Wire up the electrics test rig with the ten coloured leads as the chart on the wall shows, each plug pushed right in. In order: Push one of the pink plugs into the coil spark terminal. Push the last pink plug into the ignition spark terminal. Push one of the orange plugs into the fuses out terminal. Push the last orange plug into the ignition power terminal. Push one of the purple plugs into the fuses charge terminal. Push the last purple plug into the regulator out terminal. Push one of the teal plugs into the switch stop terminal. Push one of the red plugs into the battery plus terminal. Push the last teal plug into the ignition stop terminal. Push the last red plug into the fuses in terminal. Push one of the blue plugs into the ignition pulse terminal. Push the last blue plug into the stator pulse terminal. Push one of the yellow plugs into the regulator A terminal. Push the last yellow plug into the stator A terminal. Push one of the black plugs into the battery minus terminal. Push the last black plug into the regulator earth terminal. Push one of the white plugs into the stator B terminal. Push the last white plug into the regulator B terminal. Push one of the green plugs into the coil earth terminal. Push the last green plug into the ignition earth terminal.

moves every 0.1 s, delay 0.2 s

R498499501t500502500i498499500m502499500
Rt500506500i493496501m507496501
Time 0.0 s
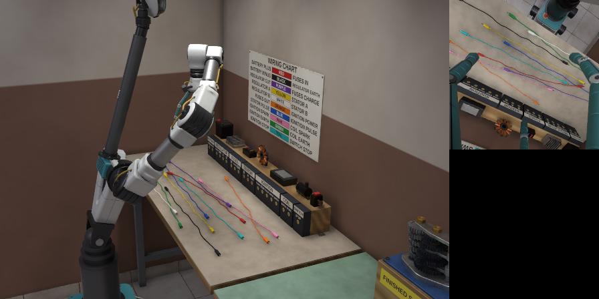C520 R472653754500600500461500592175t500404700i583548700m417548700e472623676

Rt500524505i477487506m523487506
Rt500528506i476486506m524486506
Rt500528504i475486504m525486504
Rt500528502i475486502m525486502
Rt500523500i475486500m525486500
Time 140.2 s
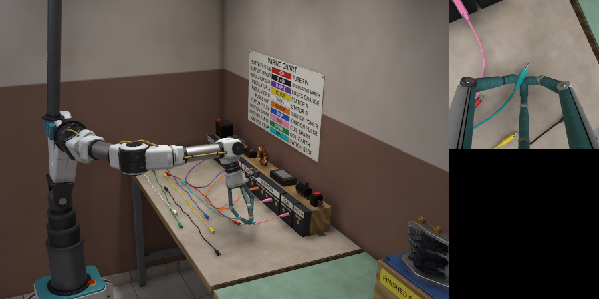C520 R523726687530593481447500415005t500481698i505501700m498502698e421651659

R544493496500459499500
R549495497500459499500
R548499498500463499500
R542503500500471499500
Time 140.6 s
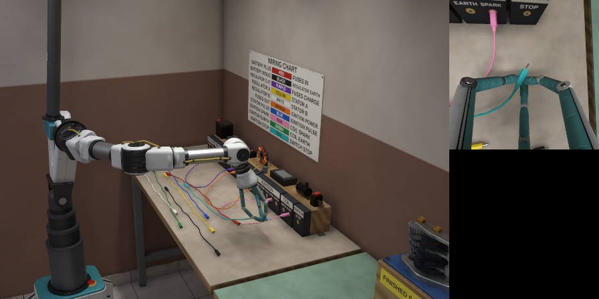C520 R535723686535594497490500401005t500481698i505501700m498502698e424652662

R534506502500478498500
R529507502499483498500
R519512504500488499500
R511514505500493500500e524526551
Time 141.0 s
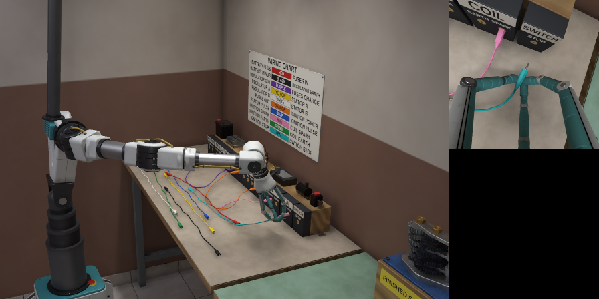C520 R550724687534594510525501403005t500481698i505501700m498502698e435655676

R506510505e515523539
R504501503499499498500e510517526
Re506512516
Re503509509
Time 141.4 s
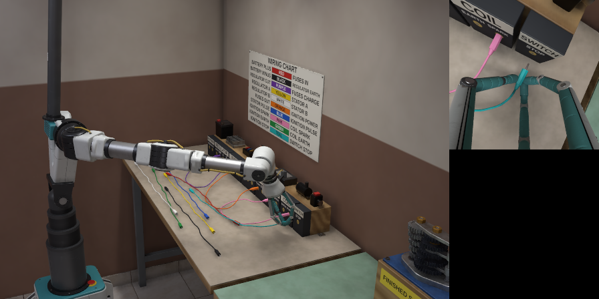C520 R556729688532594514535502406005t500481698i505501700m498502698e442661691

Re501508503
Re500507501
Re500507501
Re500506501
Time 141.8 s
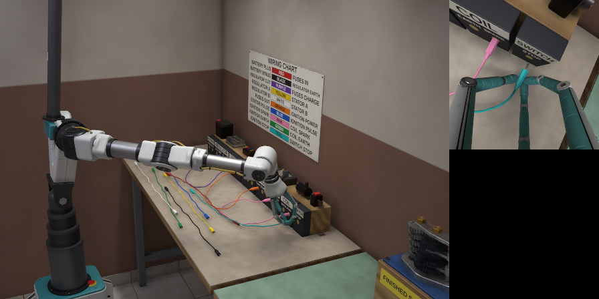C520 R559728688534593513536500407005t500481698i505501700m498502698e444662694

Re501506502
Re500506501
Re500507501
R493498502500500500500e500506501
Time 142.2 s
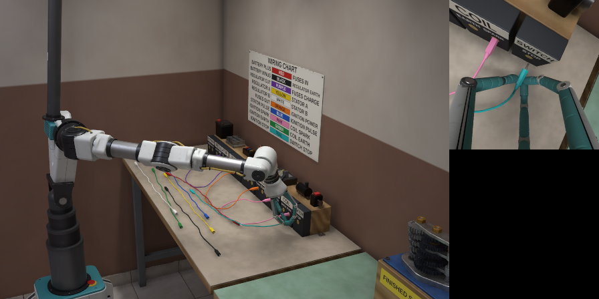C520 R559728688534593513536500407005t500481698i505501700m498502698e444662694

Re500506501
hold
R493498502
hold
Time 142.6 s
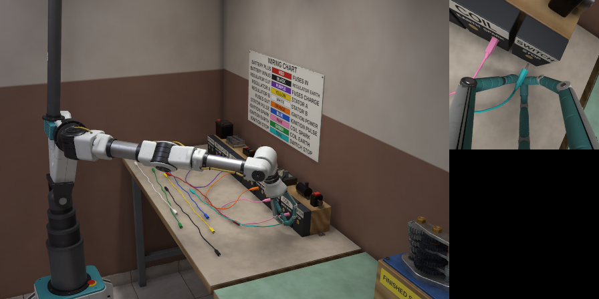C520 R559728688534593513536500407005t500481698i505501700m498502698e444662694

hold
R493499502t500518494i472485485m523487488
R494499503t500519494i471484484m525486487
Rt500519493m525485486
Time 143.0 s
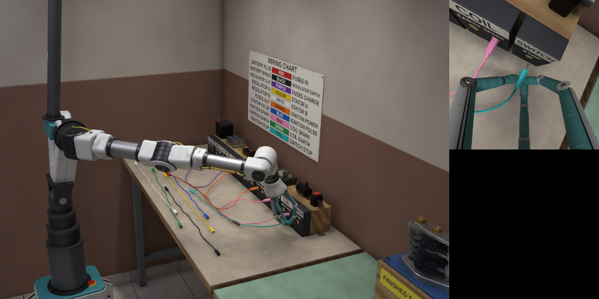C520 R559728688534593513536500407005t500481698i505501700m498502698e444662694

Ri470484483
hold
hold
R485495500499500504500i471485484m524486487
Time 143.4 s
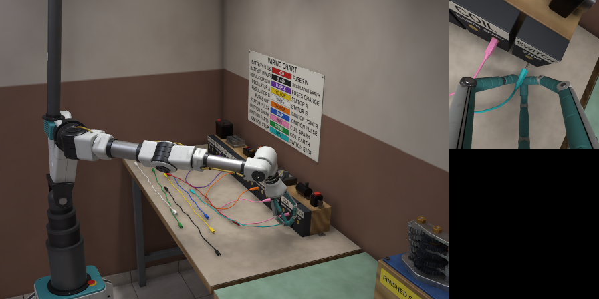C520 R559729688534593513536500407004t500482698i505501700m498502698e444663695

R478493498497501507500t500518495i472485485m523486488e503509507
R478493498497501507500t500517495m523487488e502510508
Rt500516495i473486486m522487489
R489497502i474486486
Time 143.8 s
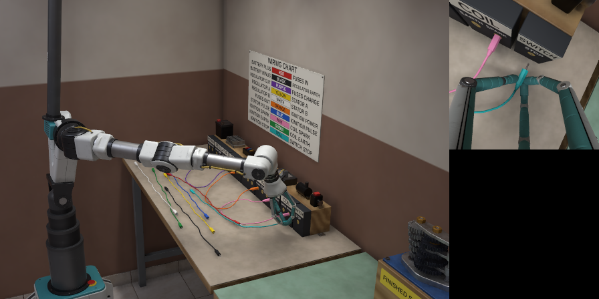C520 R556728687530595511535500406004t500482698i505501700m498502698e444664696

hold
Rm521487489
Rt500516495
Ri474487487m521488489
hold
R496500502500500498500
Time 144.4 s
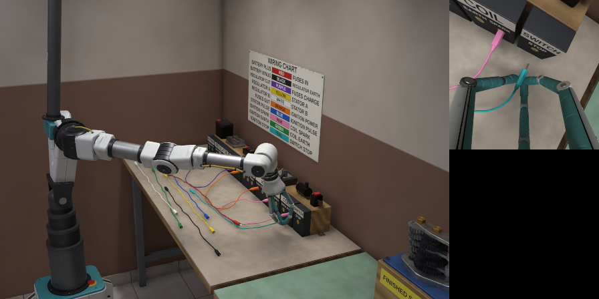C520 R554727687527596510535500406005t500481698i505501700m498502698e445666698

R499501503501500497500
R502503505502500496500
R503503506502500495500e500506498
R500502505e499507499
R498500504e499507500
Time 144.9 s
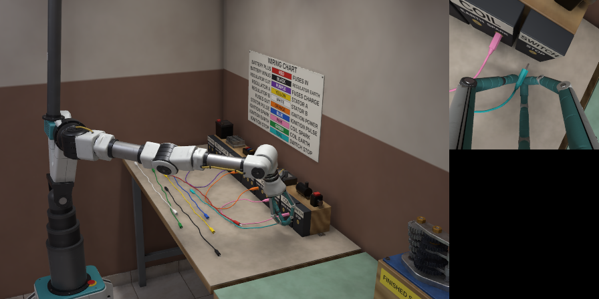C520 R556728688530595511535500406005t500481698i505501700m498502698e445666698

R495499503e499503498
hold
hold
hold
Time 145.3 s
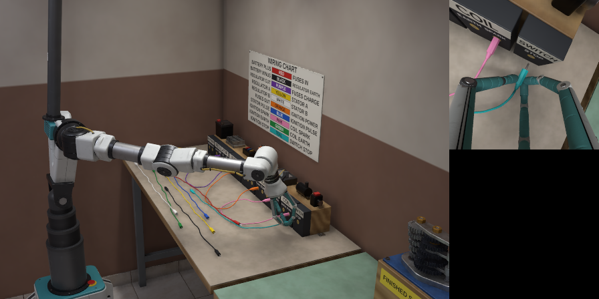C520 R558729689532594512535500406005t500481698i505501700m498502698e445668699

hold
hold
R492498502
R491498502499500501500
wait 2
R492497501500500500500
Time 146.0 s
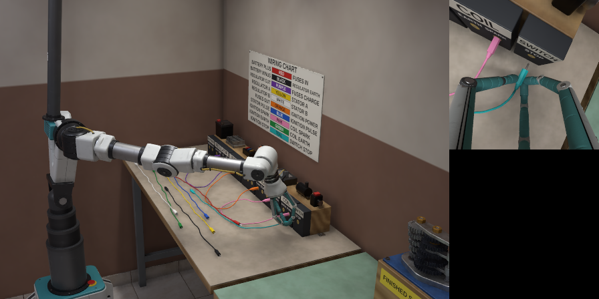C520 R558729689532594512535500406005t500481698i505501700m498502698e445669699

hold
hold
R493498502
hold
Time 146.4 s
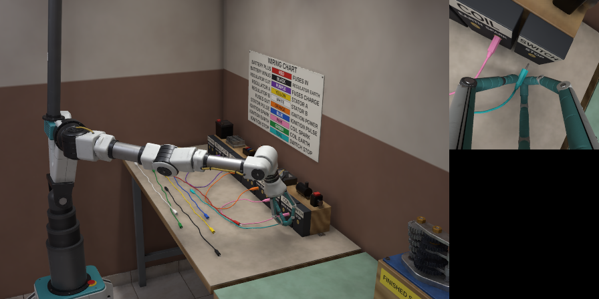C520 R557729688531594512535500406005t500481698i505501700m498502698e445668699

Rt500517494i472485485m523486488
R496500504500499499500t500519494i471484484m525485487
R497501505500499498500i470484484e499502497
R497500505m525485486e498502498
hold
R495498503500500499500
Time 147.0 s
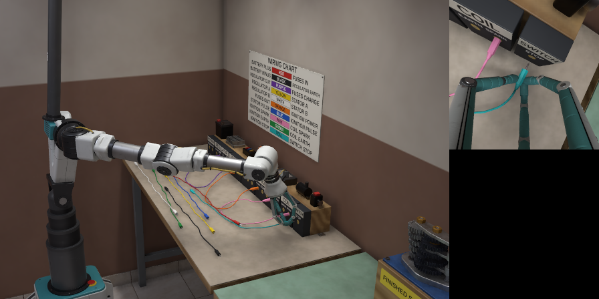C520 R558729689532594512536500407004t500482698i505501700m498502698e445667698

hold
hold
hold
hold
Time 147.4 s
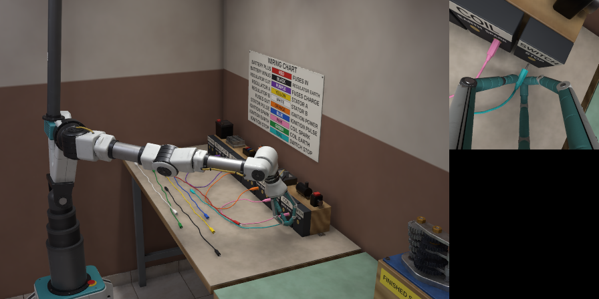C520 R559729689533594512536500407004t500482698i504501700m498501698e445668699

hold
R484505495500502502500e493476475
R480501500500501501500e486459457
R476495504500499500500e482456450
R471489509499498500500t500524491i465481479m530482482e478471455
R463494509498498502500t500523492i466482480m529483483e476483458
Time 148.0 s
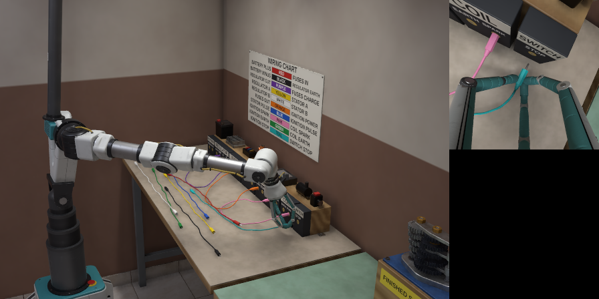C520 R557732688531594511534500406004t500482698i504501700m498501698e443662693

R456498507498499504500t500519494i470484484m525485487e475492458
R452500505498499504500e474499459
R456505503499499504500e478507467
R467515502m525485486e486512478
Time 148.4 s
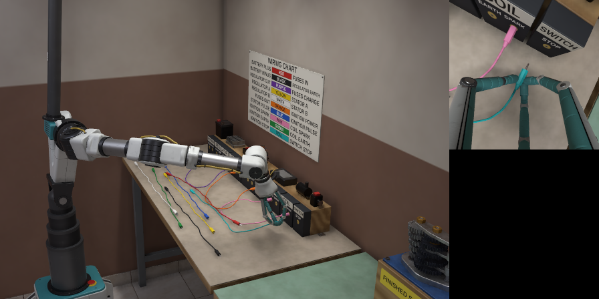C520 R547730690530595511535499406004t500482698i504501700m498502698e434651676

R479521501499500502500e495513490
R488525501
R494521502500500501500
hold
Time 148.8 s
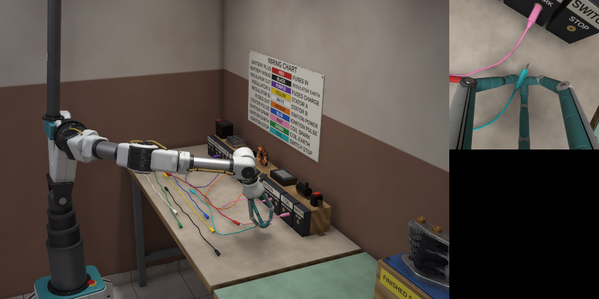C520 R536733690527596510536499407004t500482698i505501700m498502698e427653666

R498505500
hold
hold
R498498501
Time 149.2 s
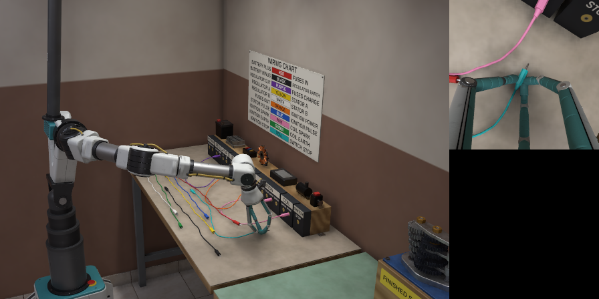C520 R534739690527596510536499407004t500482698i505501700m498502698e427655665

Rt500494500i495498497m499500500
Rt500490500i503503499m495503501
Rt500489500
Rt500494500
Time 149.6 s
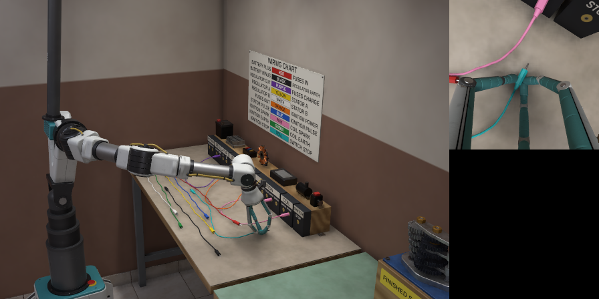C520 R535739690527596510536500407008t500478698i505501700m496501699e427655666

Rt500501501
hold
Rt500503501
hold
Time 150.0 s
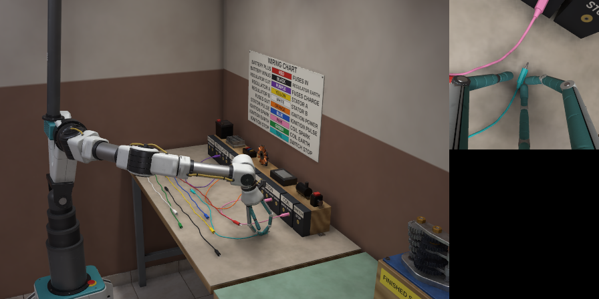C520 R535739690527596510536500407017t500472699i507504699m493504699e427655666

hold
hold
hold
hold
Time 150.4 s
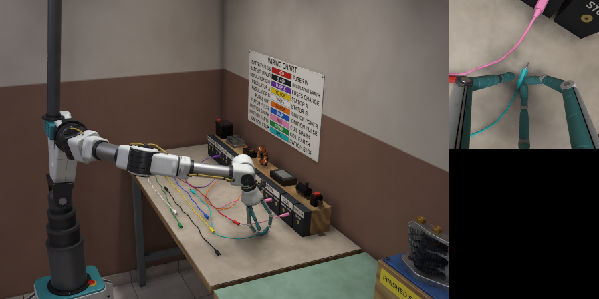C520 R535739690527596510536500407016t500474699i507504699m493504699e427655666

R498484500
R497470499500500499500
R495463494502500496500
R492467490503500493500
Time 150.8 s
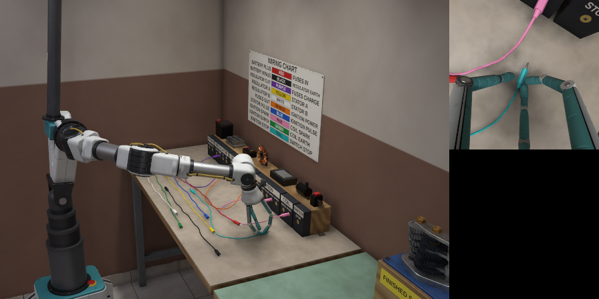C520 R535738690527596510536499407016t500474699i507504699m493504699e427655666

R493478489503500493500
hold
hold
hold
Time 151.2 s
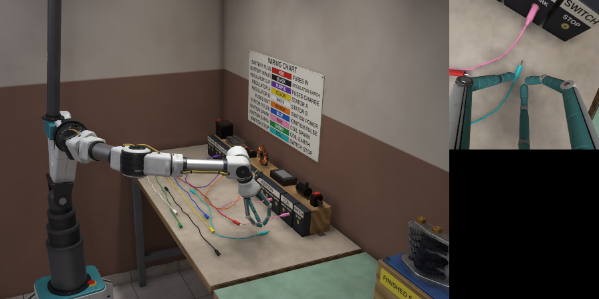C520 R534728688533594512536500407016t500474699i507504699m493504699e422654660

hold
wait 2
R500509503500496500500
R502519505500492500500
R504529506500490500500
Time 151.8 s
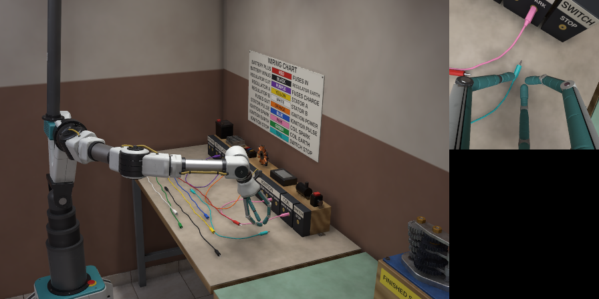C520 R534728687533593513536500407016t500474699i507504699m493504699e421654659

R504532506500490500500
R502529505
R500523503
R498514502
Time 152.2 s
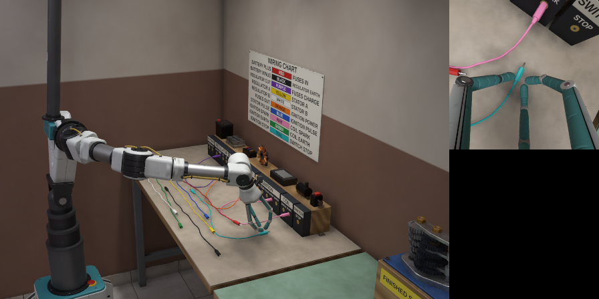C520 R535736689532594516544500410016t500474699i507504699m493504699e423657661

hold
Rm497501502
Rt500499500m495501503
Rt500498501m493500504
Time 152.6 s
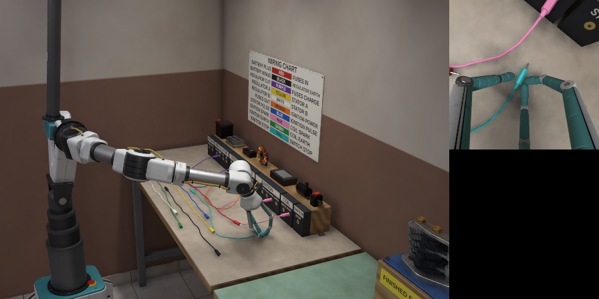C520 R536741690532593517547500412014t500474699i507504699m495504698e424658662

Rt500497501m492500504
Rt500505500i496498500m502498501
Rm503497501
Rt500506499i496498500
Rt500505500i495498499
Rt500505500m500499500
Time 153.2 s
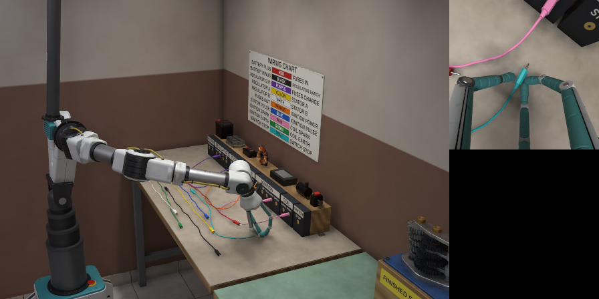C520 R535741690532593517547500412011t500476700i507503700m497503699e425659662

Rt500505498i491496496m507496497
Rt500514495i479489490m518489491
Rt500523491i468483482m529482483
R498494500t500524491i466483481m531482482
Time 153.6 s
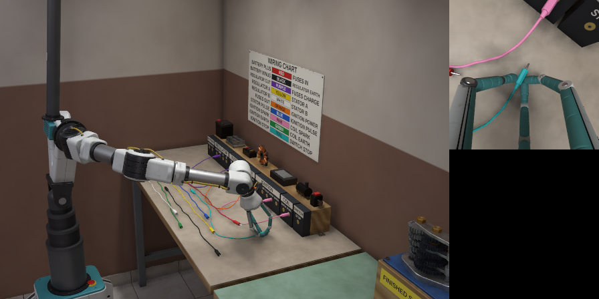C520 R535741690532593517547500412008t500480699i507502700m498502699e424659662

R499481500
R507467499500501500500t500522492
R522456497500504500500t500514496i475488488m522486488e520488525
R534459495500507500500m521486489e531489540
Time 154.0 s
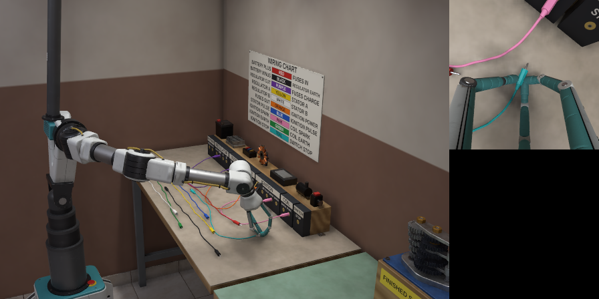C520 R536741690531593517547500412004t500482697i506501699m499502699e424658662

R539471496500508500500
R539482497500507500500
R534492498500507500500
R525503501500505501500e534528567
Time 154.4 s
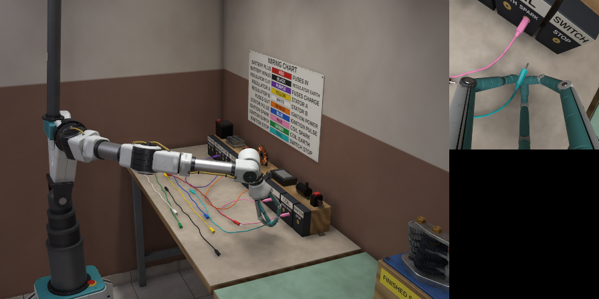C520 R545729688532594515542501409005t500482698i506501699m499502699e431654671

R517505504499503500500e525530556
R509500504499501498500e515525536
R505493505
hold
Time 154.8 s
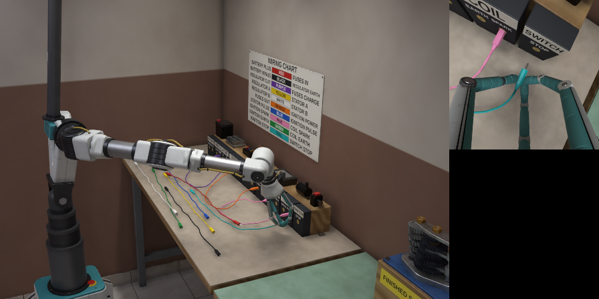C520 R555730687530594514536502407005t500481698i506501699m499502699e442660689

hold
hold
R493498502
hold
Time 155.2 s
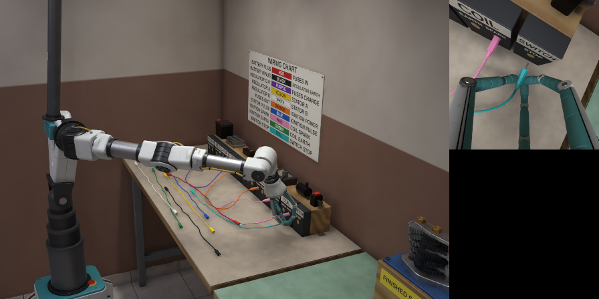C520 R558729688533594513536501407005t500481698i506501699m499502699e444663695

Rt500516495m523486488
R494500502t500518494i472486485m526484485
R496501504499501499500i471486485e503519510
R497501506e502519510
Re501514506
hold
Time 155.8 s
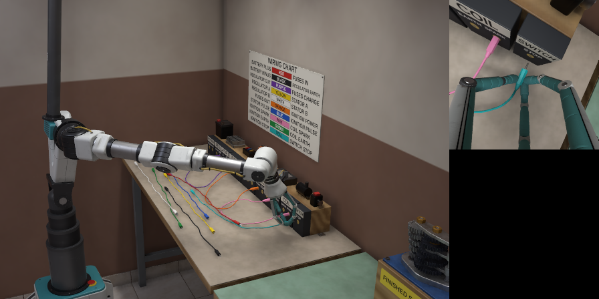C520 R558729688533593513536501407005t500482698i506501699m499502699e444664696

hold
hold
hold
hold
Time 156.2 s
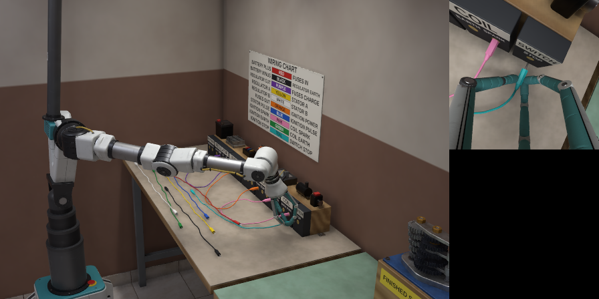C520 R559729689533593512536500407005t500482698i506501699m499502699e445668698

R486496500499499503500
R484496500i472486486m525485486e501499499
Rt500517495i473487487m524485487e501500500
Rt500516495i474487487m523486487
R492498502
Ri475488487m523486488
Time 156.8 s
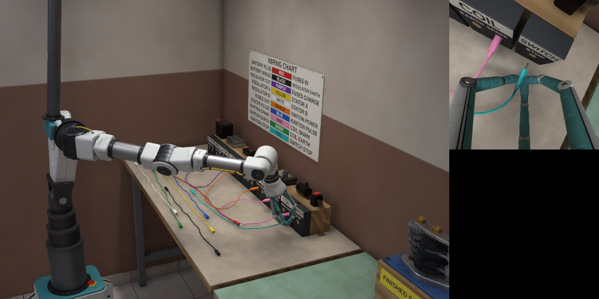C520 R557729688531594512536500407005t500482698i506501699m499502699e445668699

Rt500515495m522486488
Ri475488488
hold
R496496500
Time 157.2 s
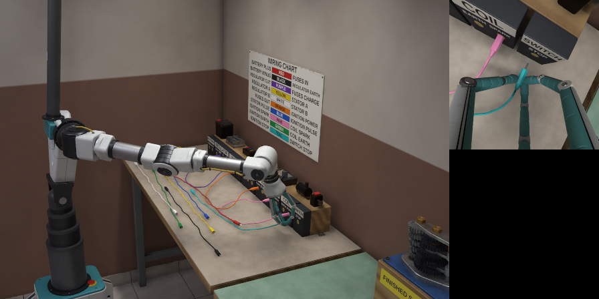C520 R556729689530595512537500407005t500482698i506501699m499502699e445668699

R499497501500502498500e496485486
R500500504501502497500e497488487
R501502505501503497500m522487488e499507499
R501501505501503497500
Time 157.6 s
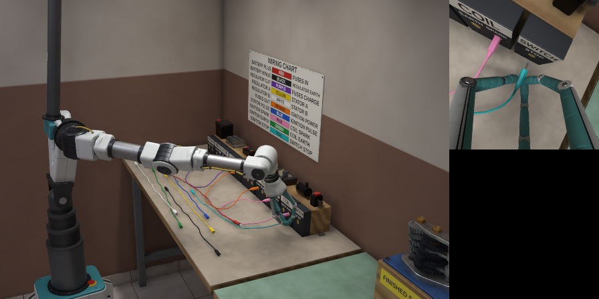C520 R558729688532594512536500407005t500481698i506501699m499502699e445666698

hold
R496499504500501498500
hold
hold
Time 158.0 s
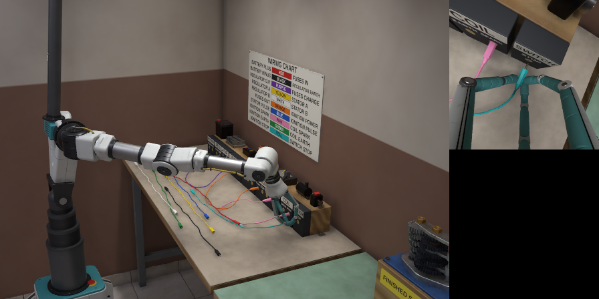C520 R560730689534593511533500406005t500482698i506501699m499502699e445668698

Ri476488488
hold
hold
hold
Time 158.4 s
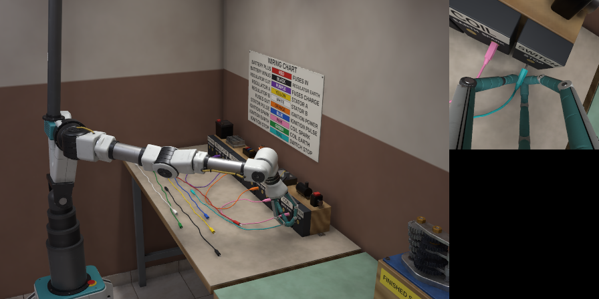C520 R560731690534593512533500406005t500482698i506501699m499502699e445670700

hold
R494494498499500499500e499492493
R493494498499500500500e497490492
Re497492492
R490500503
hold
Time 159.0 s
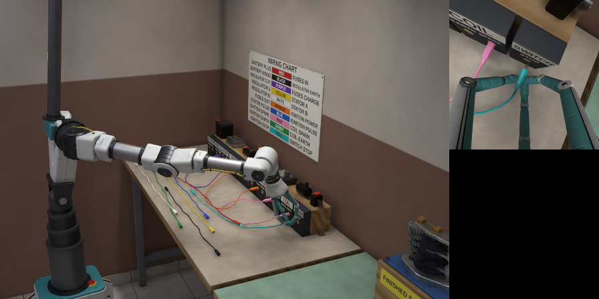C520 R560729689535593511533499406005t500482698i506501699m499502699e445669699

hold
hold
hold
hold
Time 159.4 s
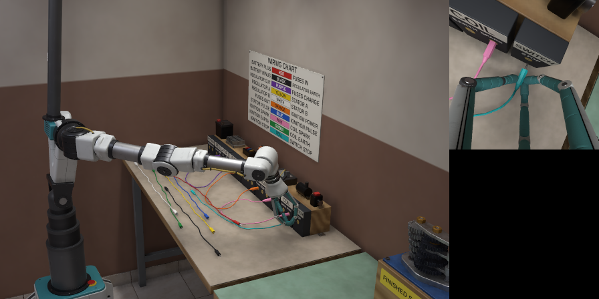C520 R560729689534593511533499406005t500482698i506501699m499502699e445668699

R493499503t500517495i473487487m524485487
Rt500518494i472486485m526484485
R493499503i471486485
hold
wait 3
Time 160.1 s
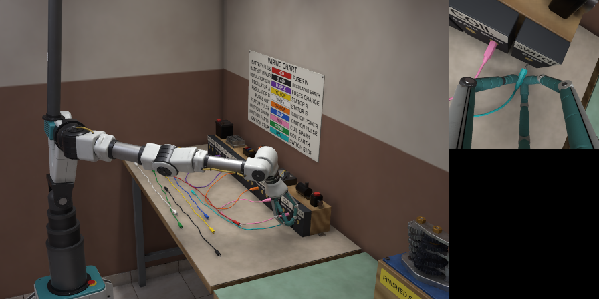C520 R560730689534593511533499406005t500482698i506501699m499502699e445668699

R488499498500501500500e492469473
R483498500500500500500
R478495502
R476495506500499500500t500522492i468484482m530482482
R473498506499499502500t500518494i471486485m526484485e485484473
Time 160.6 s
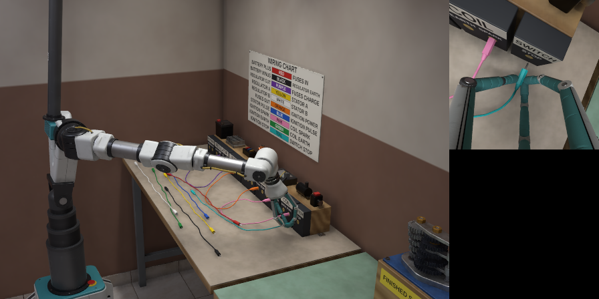C520 R559730688533594511532499405005t500482698i506501699m499502699e443660692

R463499504499499503500e479488464
R452498501499500504500e474491456
R446497501499500504500e468497454
R451503501499500504500e474507462
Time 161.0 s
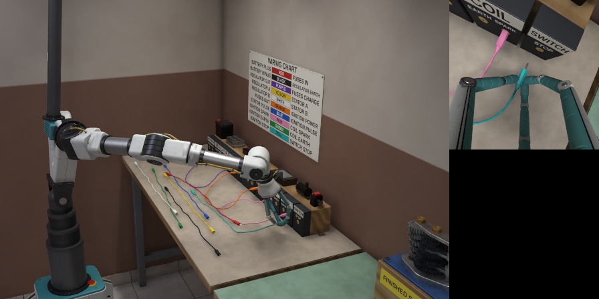C520 R551730689532594510533499406004t500482698i506501699m499502699e436650680

R462513502499499504500e481514474
R474521500e491518486
R486525500e498520495
R493522500e502516500
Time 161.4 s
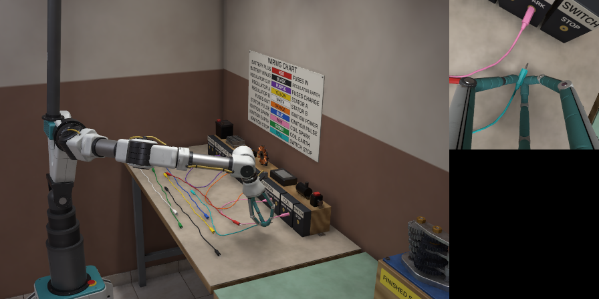C520 R536731689529595509533499406004t500482698i506501699m499502699e426649665

Re504511503
hold
hold
hold
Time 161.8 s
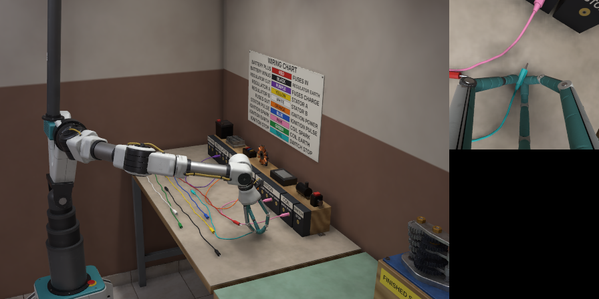C520 R532739689527596509534500406004t500482698i506501699m499502699e425654663

hold
Rt500494500i497501498m502498498
Rt500490500i502503500m494503501
Rt500489500i501503500m494503501
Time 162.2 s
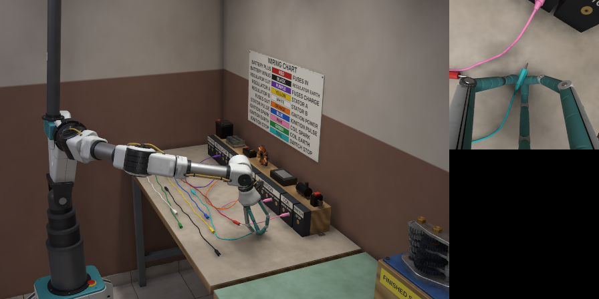C520 R532739689527596509534500406004t500482698i506501699m499502699e425654663

Rt500494500
Rt500501501
hold
Rt500503501
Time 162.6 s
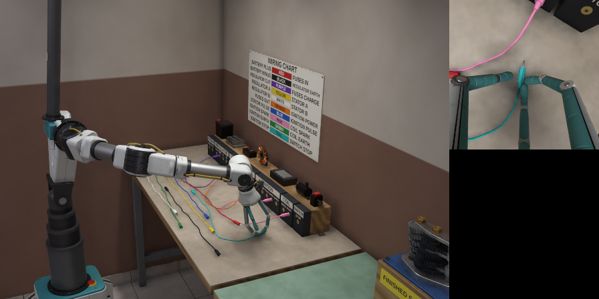C520 R532739689527596509534500406018t500470698i507504699m493504700e425654663

Rt500501501
hold
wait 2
R497485501e499503500
R496472499500500499500
